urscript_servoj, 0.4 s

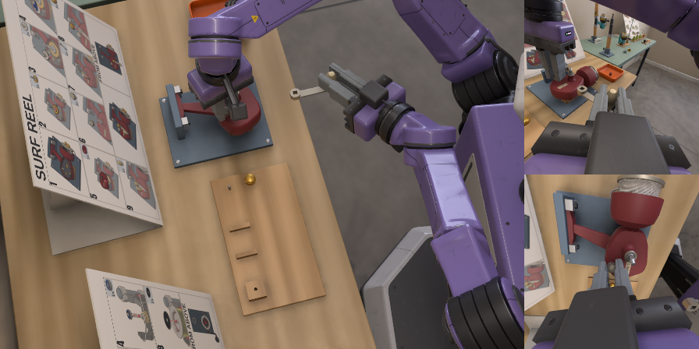R joints 139 35 56 79 87 120 -124, 531 -224 90, 0 0 -100, -89 -46 0, 14. L joints 151 3 78 118 -124 -50 132, 350 -233 146, 63 -75 -17, -77 -64 0, 16. Torso joints 465. Base. Camera 491 477 1321, -1 -42 -91, -100 8 -3
servoj([2.4330, 0.6082, 0.9841, 1.3809, 1.5249, 2.0885, -2.1594]) # right
rq_move(217) # right
servoj([2.6411, 0.0603, 1.3585, 2.0568, -2.1665, -0.8794, 2.3077]) # left
rq_move(210) # left
set_torso([0.465])
set_base([0.000, 0.000, 0.0000])

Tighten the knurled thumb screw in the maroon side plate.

servoj([2.4239, 0.6120, 0.9982, 1.3811, 1.5134, 2.0943, -1.1536]) # right
rq_move(255) # right
servoj([2.6405, 0.0622, 1.3580, 2.0584, -2.1684, -0.8795, 2.3084]) # left
rq_move(255) # left
set_base([0.000, 0.000, 0.0003])
